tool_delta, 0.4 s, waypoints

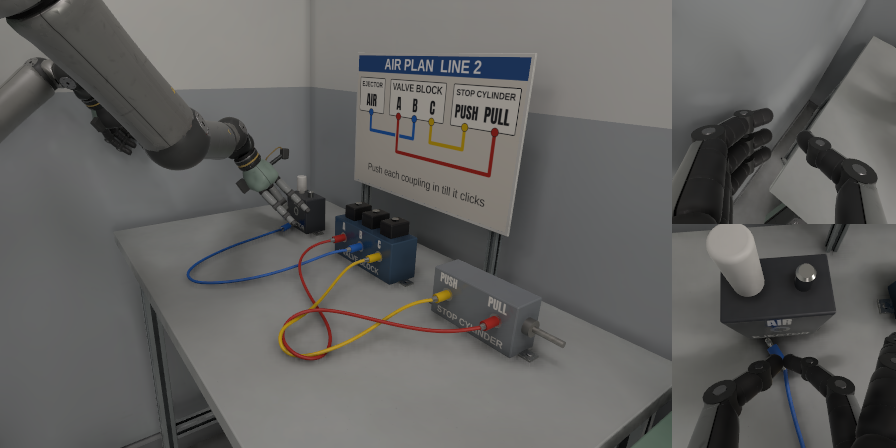R -131 368 1119, 46 85 26, 54 -4 -84, 0, tips 0 -10 144, 23 100 132, 0 6 145, -23 101 130. L -509 219 1185, 25 77 59, 92 0 -39, 24, tips 0 22 145, 23 -20 147, 0 -20 147, -23 -20 147. Base. Camera 431, 1 34 94, 100 -2 0

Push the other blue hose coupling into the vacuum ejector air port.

R487509488522506475525t500488501i500504497m500515502r500501499 L500501499500500500501t500500500i500500500m500500500r500500500 B500500500
